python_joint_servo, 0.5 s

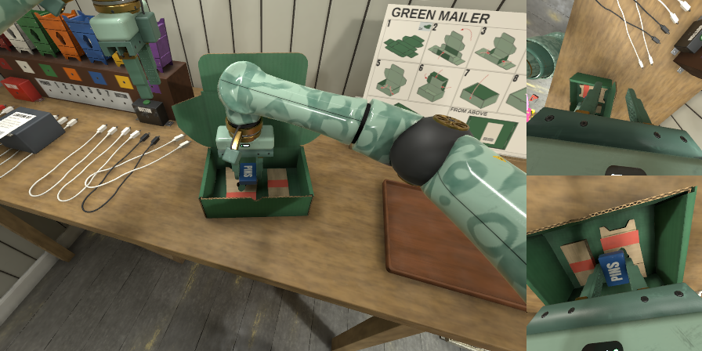R joints 88 1 -81 70 116 -116 105, 520 35 66, -1 0 -100, -3 100 0, 39. L joints 108 30 -76 69 146 -141 7, 582 217 251, 0 -1 -100, 100 3 0, 44. Torso joints 294. Base. Head 0 49. Camera 162 0 467, 66 0 -75, 0 -100 0
right.servo_j([1.539, 0.024, -1.412, 1.227, 2.021, -2.025, 1.829])
right.gripper.move(0.039)
left.servo_j([1.876, 0.520, -1.324, 1.212, 2.544, -2.466, 0.127])
left.gripper.move(0.044)
torso.move(0.294)
base.move(0.000, 0.000, 0.000)
head.move(-0.002, 0.851)

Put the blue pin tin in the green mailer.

right.servo_j([1.478, 0.022, -1.425, 1.211, 1.932, -1.967, 1.784])
right.gripper.move(0.054)
